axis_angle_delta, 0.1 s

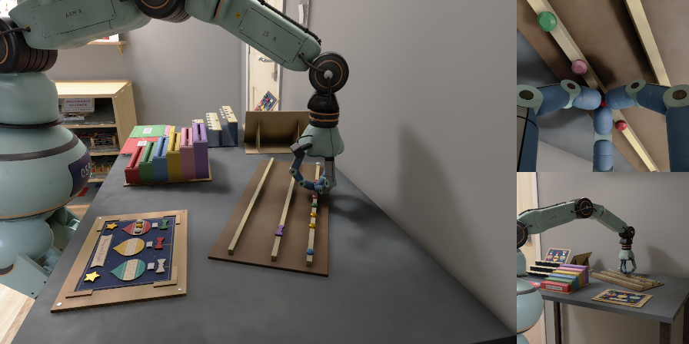R 602 -252 18, -1 0 -100, -14 99 0, 6, tips 0 -11 132, 10 6 132, -10 6 133. Base. Camera 349 -848 336, 18 90 -40, 98 -19 2

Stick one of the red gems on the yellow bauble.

position: 0.0 0.0 0.5; gripper: 0.0; thumb: 0.0 0.3 -0.2; index: -0.4 -0.2 -0.3; middle: 0.5 -0.3 -0.3
base: 0.0 0.0 0.0
